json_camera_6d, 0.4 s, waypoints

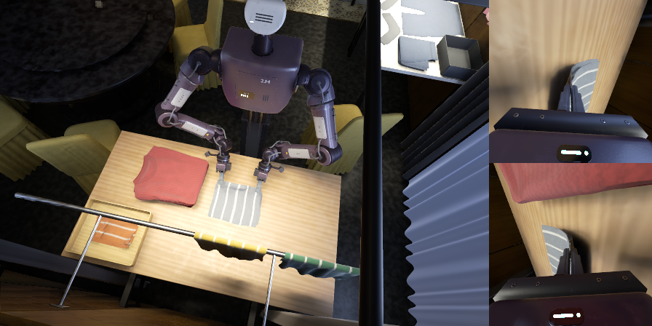R -125 102 1529, -10 94 33, 12 -31 94, 3. L 70 143 1517, -25 91 33, -12 31 -94, 3. Base. Camera 2265, 4 -45 -89
{"right": {"position": [-0.125, 0.102, 1.529], "rotation": [-0.988, -0.136, 0.078, 0.117, -0.314, 0.942], "gripper": 0.003}, "left": {"position": [0.070, 0.143, 1.517], "rotation": [0.960, 0.277, -0.029, -0.119, 0.313, -0.942], "gripper": 0.003}, "base": [0.000, 0.000, 0.000]}

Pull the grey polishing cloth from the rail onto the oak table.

{"right": {"position": [-0.119, 0.087, 1.565], "rotation": [-0.987, -0.137, 0.077, 0.120, -0.336, 0.934], "gripper": 0.000}, "left": {"position": [0.076, 0.127, 1.553], "rotation": [0.961, 0.276, -0.028, -0.122, 0.330, -0.936], "gripper": 0.000}, "base": [0.000, 0.000, 0.000]}
